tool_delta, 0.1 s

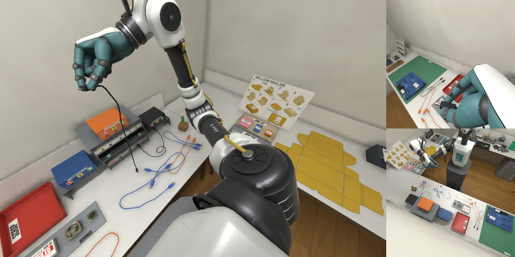R -234 146 264, -17 59 -79, -98 -2 20, 0, tips 15 36 125, 16 57 126, 6 45 62, -10 44 56, -22 42 51. Base. Head -50 48. Camera 748, 0 75 67, 100 0 0

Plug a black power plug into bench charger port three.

R500500500500500500501t502515495i502486495m500500500r500500500l500500500 E501500
